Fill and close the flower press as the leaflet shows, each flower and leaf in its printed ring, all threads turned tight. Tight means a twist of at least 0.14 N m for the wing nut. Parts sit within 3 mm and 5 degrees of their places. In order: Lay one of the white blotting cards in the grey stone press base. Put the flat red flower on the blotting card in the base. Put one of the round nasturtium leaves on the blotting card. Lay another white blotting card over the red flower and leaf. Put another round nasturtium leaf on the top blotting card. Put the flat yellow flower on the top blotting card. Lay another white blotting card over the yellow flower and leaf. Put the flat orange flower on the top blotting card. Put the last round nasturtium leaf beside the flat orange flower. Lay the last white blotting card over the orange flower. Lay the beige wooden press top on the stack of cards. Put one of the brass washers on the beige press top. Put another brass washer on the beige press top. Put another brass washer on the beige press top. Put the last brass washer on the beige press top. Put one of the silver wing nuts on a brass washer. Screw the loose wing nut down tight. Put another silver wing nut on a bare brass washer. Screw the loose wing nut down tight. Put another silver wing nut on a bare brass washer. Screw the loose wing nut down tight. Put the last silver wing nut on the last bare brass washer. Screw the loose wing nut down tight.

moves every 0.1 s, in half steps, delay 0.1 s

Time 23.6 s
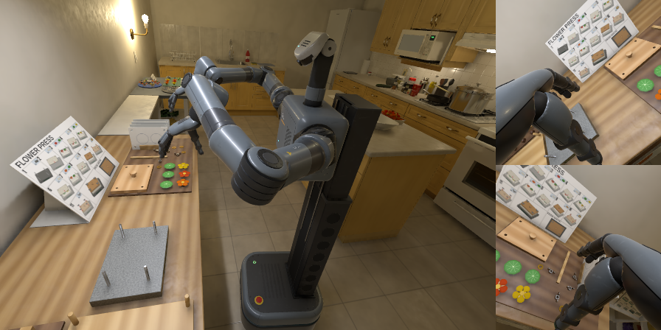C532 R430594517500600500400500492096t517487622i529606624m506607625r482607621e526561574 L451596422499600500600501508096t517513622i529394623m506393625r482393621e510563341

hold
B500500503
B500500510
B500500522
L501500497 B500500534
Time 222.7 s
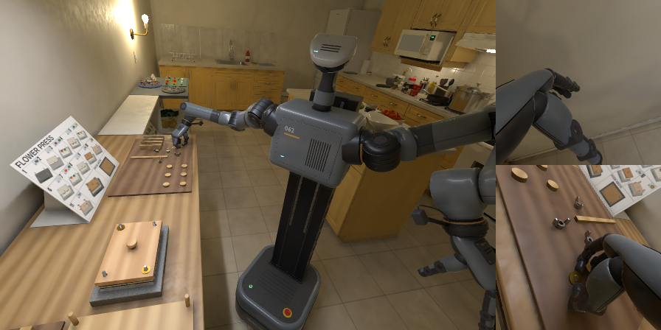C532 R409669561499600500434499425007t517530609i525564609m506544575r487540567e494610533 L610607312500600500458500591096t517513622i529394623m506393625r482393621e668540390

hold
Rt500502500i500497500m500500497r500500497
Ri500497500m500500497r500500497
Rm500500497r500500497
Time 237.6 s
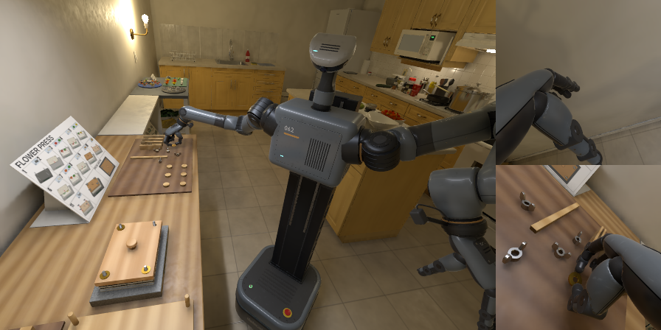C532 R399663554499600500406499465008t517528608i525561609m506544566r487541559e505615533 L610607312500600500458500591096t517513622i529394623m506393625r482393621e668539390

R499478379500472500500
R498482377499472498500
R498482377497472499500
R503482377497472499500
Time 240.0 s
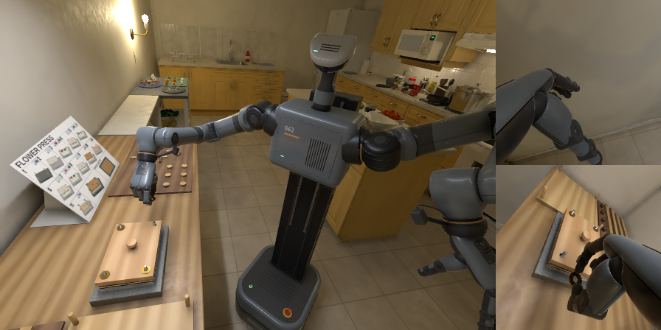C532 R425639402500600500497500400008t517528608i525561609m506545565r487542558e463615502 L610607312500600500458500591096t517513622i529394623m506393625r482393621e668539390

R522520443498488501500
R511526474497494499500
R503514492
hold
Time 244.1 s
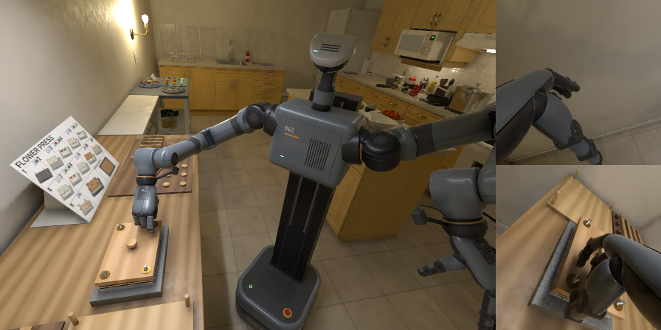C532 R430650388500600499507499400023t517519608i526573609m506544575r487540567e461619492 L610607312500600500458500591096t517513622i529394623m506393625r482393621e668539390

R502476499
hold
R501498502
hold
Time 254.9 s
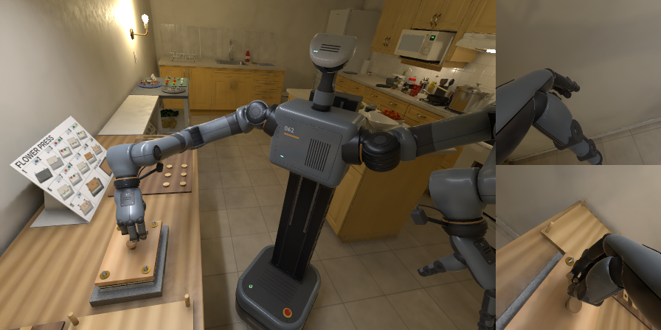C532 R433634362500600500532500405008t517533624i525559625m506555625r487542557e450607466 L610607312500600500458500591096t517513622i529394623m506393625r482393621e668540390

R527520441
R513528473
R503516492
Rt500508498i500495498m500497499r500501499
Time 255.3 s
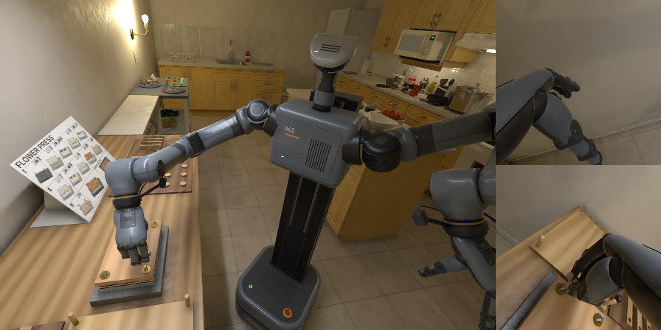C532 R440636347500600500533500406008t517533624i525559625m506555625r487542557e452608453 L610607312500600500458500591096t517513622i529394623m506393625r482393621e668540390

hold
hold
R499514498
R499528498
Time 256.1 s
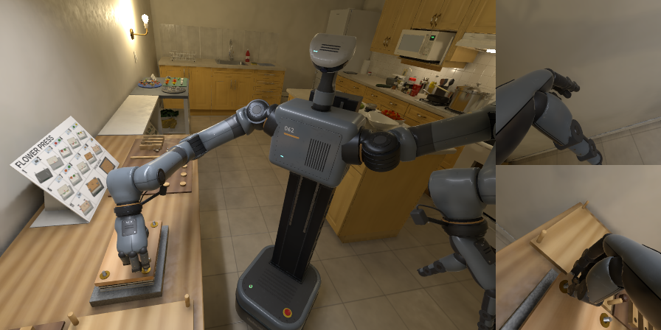C532 R439642347500600499533500405008t517533624i525559624m506556625r486543556e453610453 L610607312500600500458500591096t517513622i529394623m506393625r482393621e668540390

hold
hold
R500502500
R501506502
R501510502
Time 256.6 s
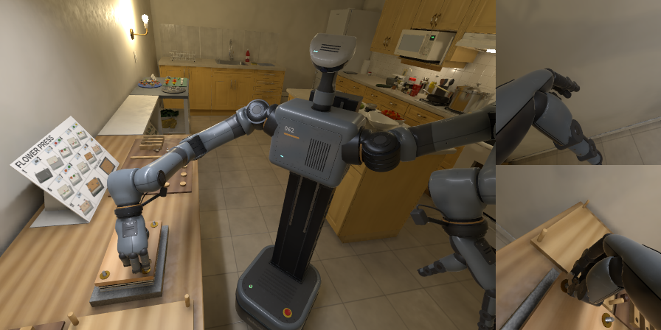C532 R440643347500600499533500405008t517533624i525559624m506556625r486543556e453610453 L610607312500600500458500591096t517513622i529394623m506393625r482393621e668540390

R500510500
R500510500
R500510500
R500508500
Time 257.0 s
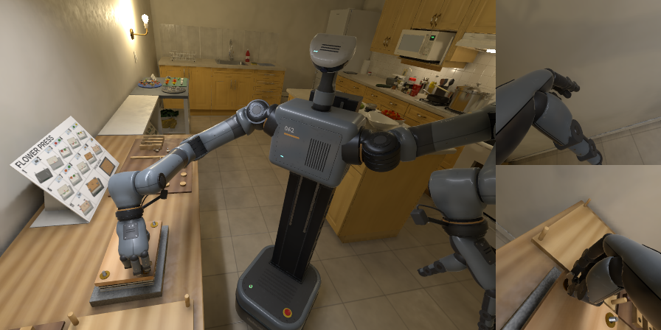C532 R440646347500600499533499405008t517533624i525559624m506556625r486543556e453611454 L610607312500600500458500591096t517513622i529394623m506393625r482393621e668540390

hold
Rt501510497m500496498
Rt502511497i500494499
Rt502512496i499493498m500495498
R501502502t501506498i500497499m500498499
R502502504t499500500i500500499m500500501
Rt500499500i500501500m500501500
R500500504t500498500i500502500m500502500
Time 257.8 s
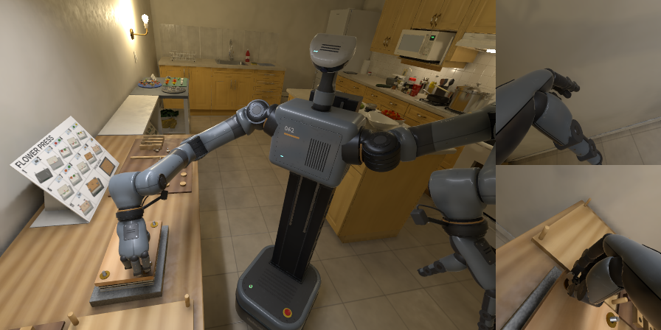C532 R440646347500600499533499405009t517532624i525560625m506556625r486543556e454612454 L610607312500600500458500591096t517513622i529394623m506393625r482393621e668540390

Rt500498500i500502500m500502499
R501498502t500497500i500502500m500503500
R501496497t500492500i501508500m500512500r500498504
R503492492t500490500i501512500m500517499r500497506
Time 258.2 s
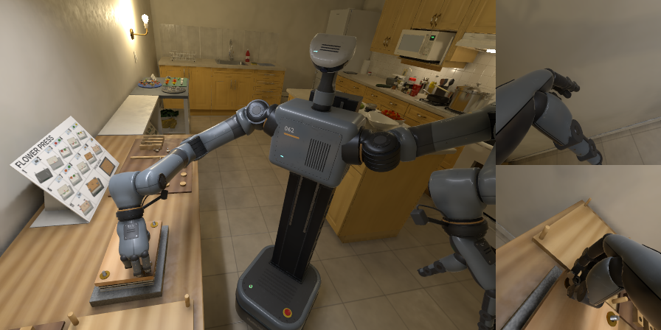C532 R440646347500600499533500405015t517530624i525563625m506559625r486543556e453612454 L610607312500600500458500591096t517513622i529394623m506393625r482393621e668540390

R511492491t500493500i501508500m500512499r500498507
R525496492500496500500m500504500r500499506
R532498489500494500500
R529498481500494500500r500500502
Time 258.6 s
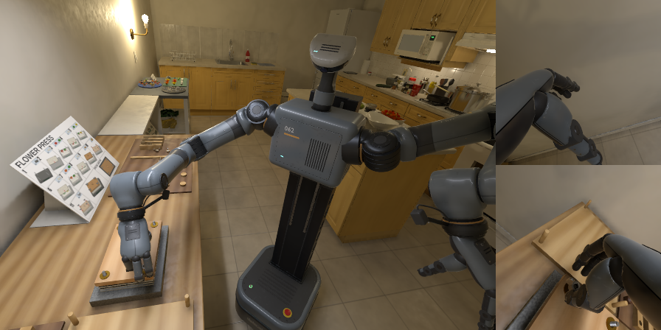C532 R442645346500600500534500406036t517521624i526573625m506574624r487540564e454611453 L610607312500600500458500591096t517513622i529394623m506393625r482393621e668540390

R521500474500494500500m500499500r500500501
R509500470500494500500
R498500468t501503500
R485500469500496500500t500505499
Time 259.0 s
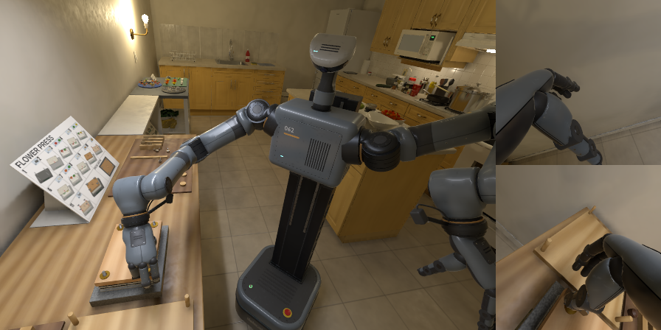C532 R446645341500600500538500407039t517517624i526573625m506573625r487540566e455611448 L610607312500600500458500591096t517513622i529394623m506393625r482393621e668540390

R474502479498494501500
R466502491498494501500t497505499
R465500504500494500500t496503500
R466500517500494500500t496501500
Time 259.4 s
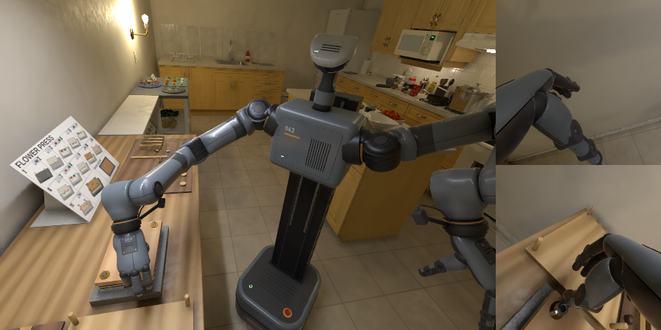C532 R443645337500600500541500409034t520523623i526573625m506573625r487540566e456609442 L610607312500600500458500591096t517513622i529394623m506393625r482393621e668540390

R475502528500494500500t496498500
R488504538500494500500t497496500
R503502538500494500500t499495501
R514500533500494500500t500494501
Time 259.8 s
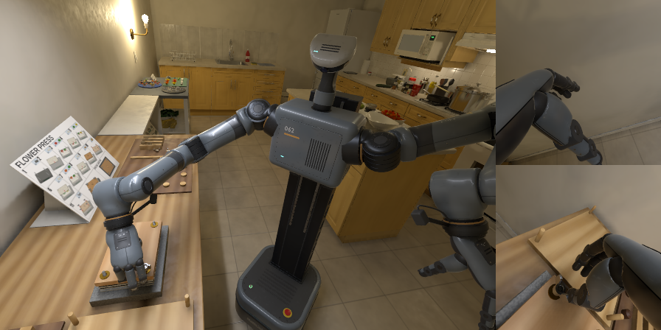C532 R438645341500600500545500411030t515526623i526573625m506573625r487540566e454608445 L610607312500600500458500591096t517513622i529394623m506393625r482393621e668540390

R525500522500494500500t501495501e494504526
R534500509500494500500t502496500
R536500498500494500500t503498500
R533500486500494500500t504499500
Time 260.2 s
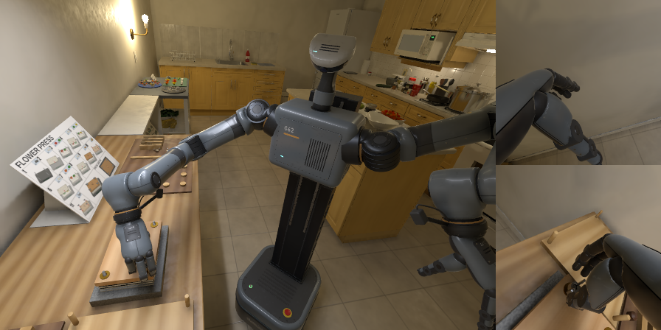C532 R442645346499600499549500413037t514519624i526573625m506573625r487540566e453609450 L609607312500600500458500591096t517513622i529394623m506393625r482393621e668540390

R525500477502494499500t504502500
R513500469500494500500
R499500466499494498500t502505500
R487500469499496498500t501506500
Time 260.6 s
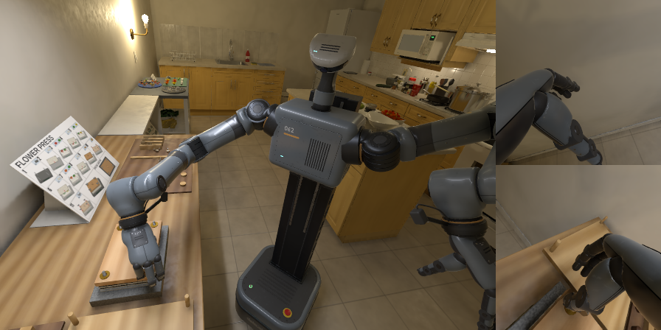C532 R447645342500600500553500415040t518516624i526573625m506573625r487540566e455609446 L609607312500600500458500591096t517513622i529394623m506393625r482393621e667540390

R475500478500494500500t498506500
R467500488499494503500t496505499
R463500500498494501500t495504499
R465502515500494500500t495501499
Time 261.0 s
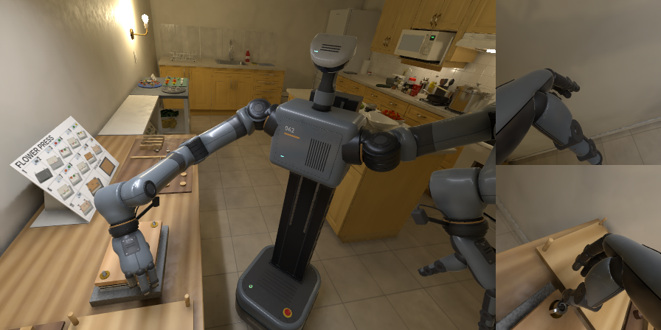C532 R444645337500600500556500417033t521523624i526573625m506573625r487540566e456606439 L610607312500600500458500591096t517513622i529394623m506393625r482393621e668540390

R472502527500494500500t496498500
R484502535500494500500t497496501
R497500538500494500500t498494501
R511500537500496500500t500494501 L498498501
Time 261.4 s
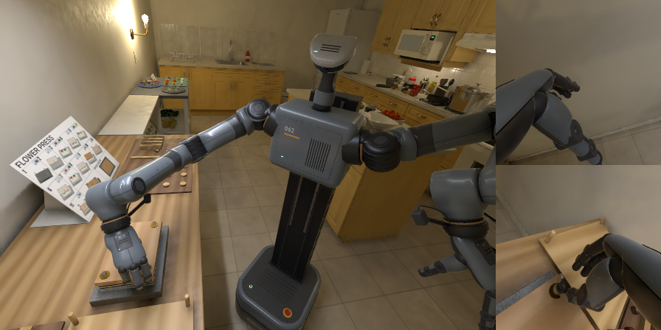C532 R439645341500600499560499420030t515526623i526573625m506573625r487540566e455606441 L610607312500600500458500591096t517513622i529394623m506393625r482393621e668540390

R523500525500496500500t501494501
R533500512500494500500 L503500501
R536500498500494500500t503498500
R533500486500494500500
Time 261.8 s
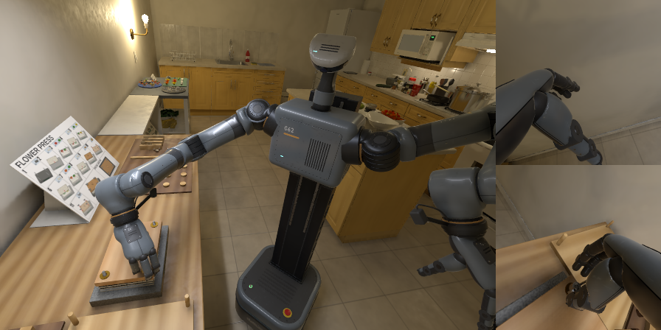C532 R443645347500600499563500422038t514518624i526573625m506573625r487540566e454608447 L609607312500600500458500591096t517513622i529394623m506393625r482393621e668540390

R527500478500494500500t504502500
R515500470500494500500t503504500
R501500467500494500500t502506500
R489500468500494500500t500507499
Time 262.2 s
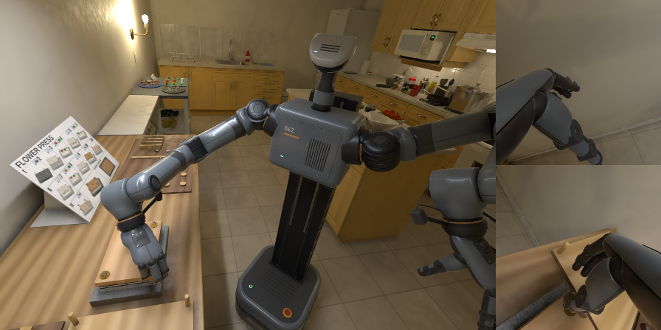C532 R448645343500600499566500425041t518515624i526573625m506573625r487540566e455608443 L610607312500600500458500591096t517513622i529394623m506393625r482393621e668540390

R477500475500494500500t498507499
R466502486500494500500t496505499
R464502498498494501500t495503499
R464500513498494501500t494500500
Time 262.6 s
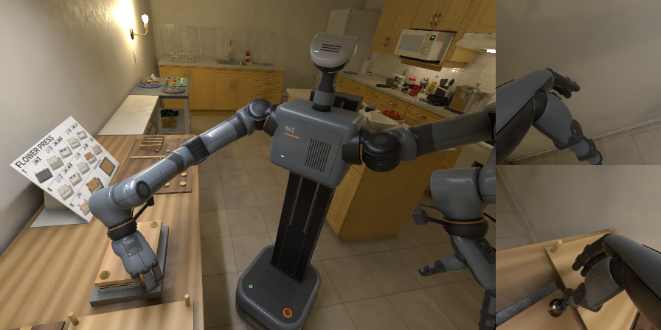C532 R445645338500600500570500428032t521524623i526573625m506573625r487540566e457605435 L610607312500600500458500591096t517513622i529394623m506393625r482393621e668540390

R472500527500494500500t495497500
R482502536500494500500t497495501
R496502536500494500500t499494501 L496498502
R510500535500494500500t501494501
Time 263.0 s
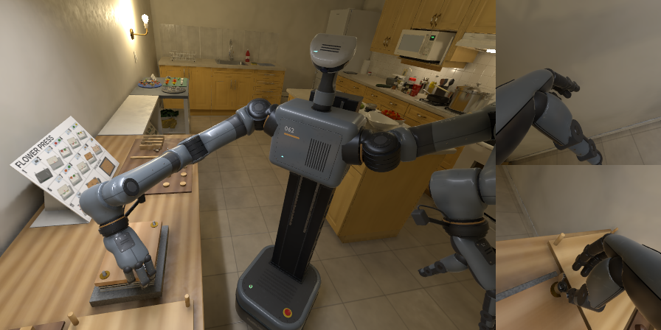C532 R440645342500600499573500431031t514525623i526573625m506573625r487540566e456604437 L610607312500600500458500591096t517513622i529394623m506393625r482393621e668540390

R522500526t502495501 L500500500
R532500515502494499500 L503500501
R536500502502494499500t503498500
R535500490500494500500t503501500e500498496
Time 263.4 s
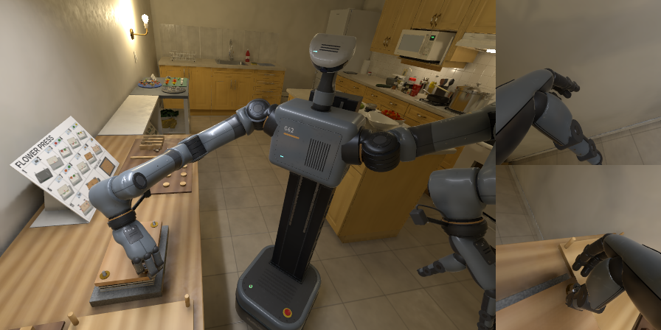C532 R443646348500600499575500434038t514518624i526573625m506573625r487540566e454607443 L609607312500600500458500591096t517513622i529394623m506393625r482393621e667540390

R527500478500494500500
R517498469499494498500t503504500
R506500467499494498500t502506499 L502502499
R491500467500494500500t500507499
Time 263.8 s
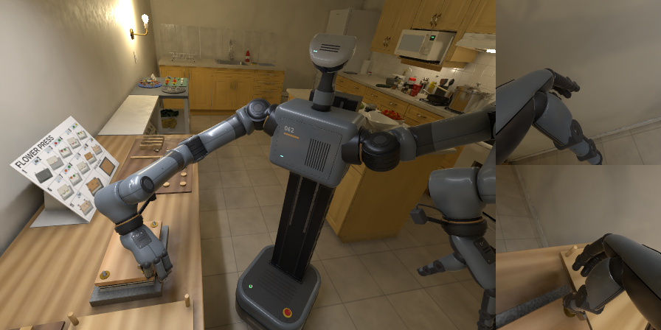C532 R449646344500600500578500438041t518515624i526573625m506573625r487540566e455606440 L609607312500600500458500591096t517513622i529394623m506393625r482393621e667540390

R478500473498494501500t497507499
R469500483498494501500t495504499
R464502496500494500500t494502500
R465502510501494502500t495499500
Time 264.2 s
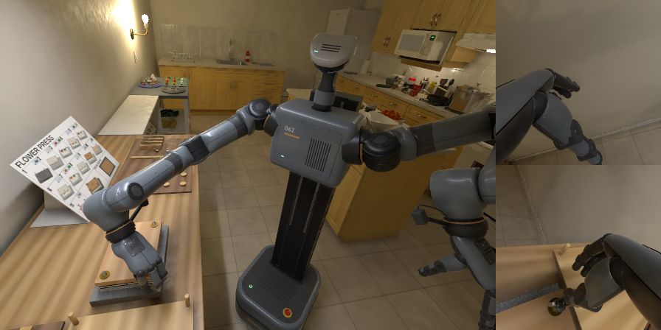C532 R446645339500600499581499441032t520524623i526573625m506573625r487540566e458602432 L610607312500600500458500591096t517513622i529394623m506393625r482393621e668539390

R471502523501494502500t496497501
R482502534500494500500t498495501
R494500537500494500500t499494501 L496498502
R508500536500494500500t501495500
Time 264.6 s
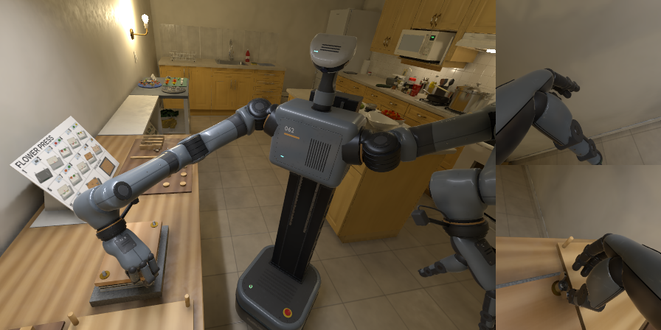C532 R441646342500600500583500445031t514525623i526573625m506573625r487540566e457601432 L610607312500600500458500591096t517513622i529394623m506393625r482393621e668539390

R521500528t502496500
R531500517499494498500 L503500501
R529500507t503499500
R518500501500498500500t503501500 L503500501
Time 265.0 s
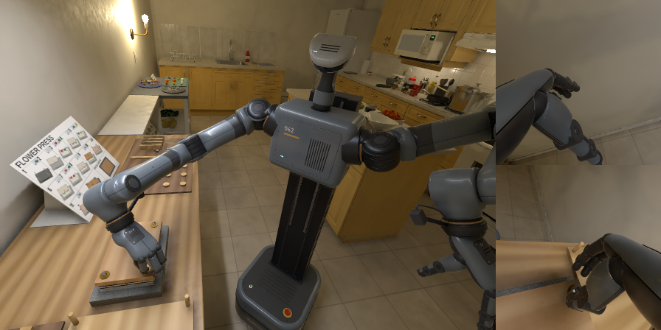C532 R444646349500600499585500448038t514518623i526573625m506573625r487540566e455605439 L609607312500600500458500591096t517513622i529394623m506393625r482393621e667540389

R499502498t503503500
R478506499
R466508497t502504500
R469506493t500502500
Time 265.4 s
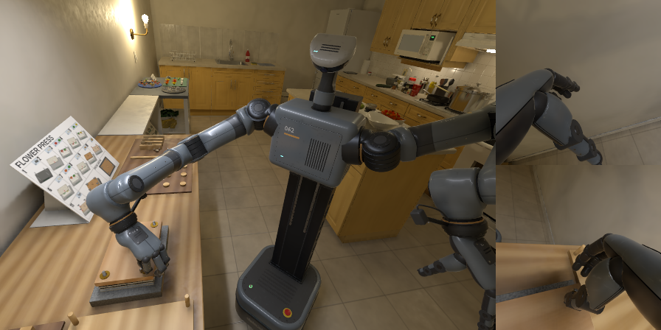C532 R444647349500600499586500449037t517519623i526573625m506573625r487540566e455605439 L610607312500600500458500591096t517513622i529394623m506393625r482393621e668539390

R480506493
R491502495t499500500
hold
hold
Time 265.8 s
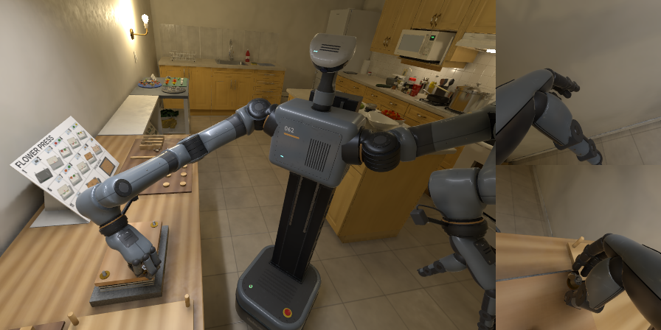C532 R439648347500600499586500449035t517521623i526573625m506573625r487540566e456603435 L610607312500600500458500591096t517513622i529394623m506393625r482393621e668539390

hold
Rt500505500i499495500m500495500
hold
Ri499495500m500495500
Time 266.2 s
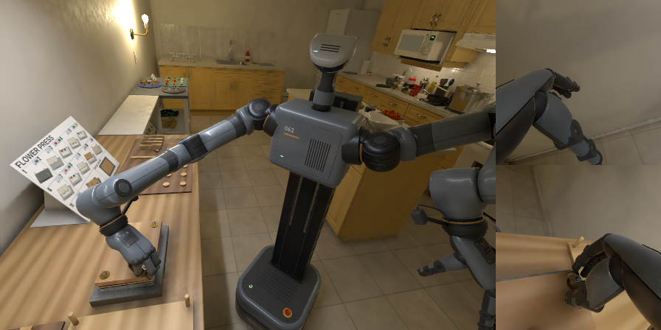C532 R439648347500600499586500449030t517524624i526570625m506570625r487540566e456603435 L610607312500600500458500591096t517513622i529394623m506393625r482393621e668539390

Rt500504500i499494500m500495500
Rt500504500i499494500m500495500
Ri499494500m500495500
Rt500504500i499494500m500495500
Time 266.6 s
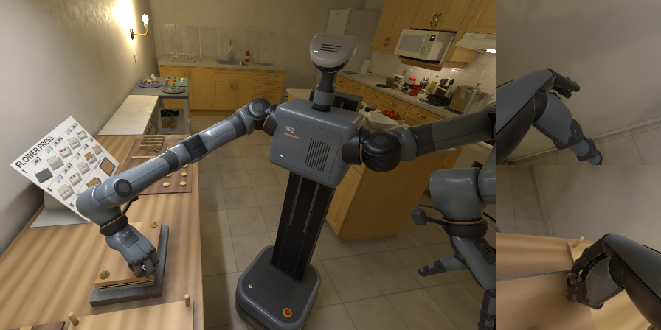C532 R439648347500600499586500449018t517528624i525563625m506564625r487540566e456603435 L610607312500600500458500591096t517513622i529394623m506393625r482393621e668539390

Rt500504500i499494500m500495500
Rt500504500i500499499m500495500
Rt500504500m500499500
Rt500505498i499494498m500497498
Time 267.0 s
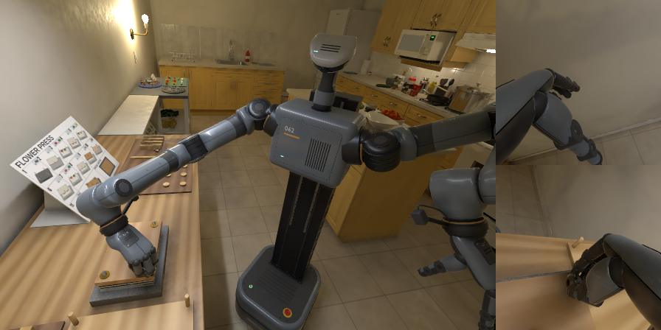C532 R440648347500600499586500449011t517532624i525560625m506559625r487540566e456603435 L610607312500600500458500591096t517513622i529394623m506393625r482393621e668539390

Rt501516495i499487497m500491496r500501498
Rt503525490i499483495m500486493r500500497
Rt503529487i498481493m500483492r500500497
R498500501500518500500t504530486i499482492m500483491r500500497
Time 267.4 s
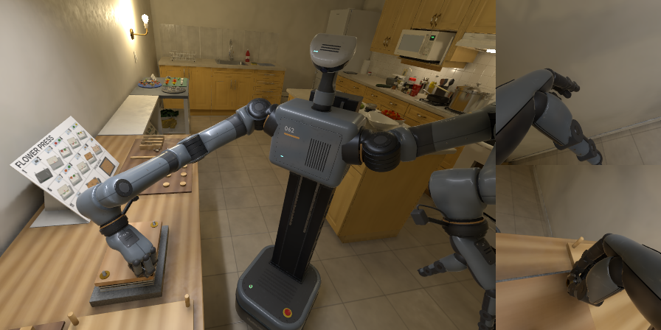C532 R440648347500600499586500449008t517534623i524557625m506559625r487540564e456603435 L610607312500600500458500591096t517513622i529394623m506393625r482393621e668539390

R499500503500550500500r500500497
R499500503500572500500t504530486r500500497
R497500503500580500500r500500497
R498500501500574500500e492520564
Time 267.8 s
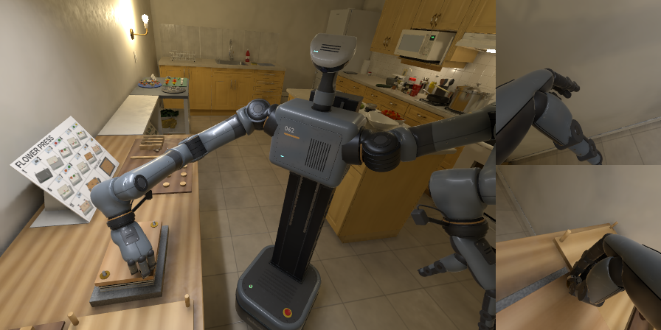C532 R440648347500600499561499421007t516535623i524557625m506559625r487540560e454608445 L610607312500600500458500591096t517513622i529394623m506393625r482393621e668539390

R498500501500560500500m500482490r500501498
R498500501500550500500
R498500501502548499500
R496500502502548499500t508529487i499484493r500501499
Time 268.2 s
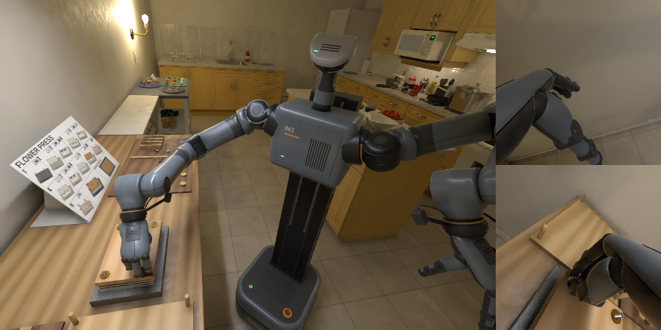C532 R440648347500600499522499402007t514535623i524556625m506560625r487541558e453612456 L610607312500600500458500591096t517513622i529394623m506393625r482393621e668539390

R496500502500546500500
R496500502501546502500
R496500502501548502500
R497500503500542500500t509530486r500501499
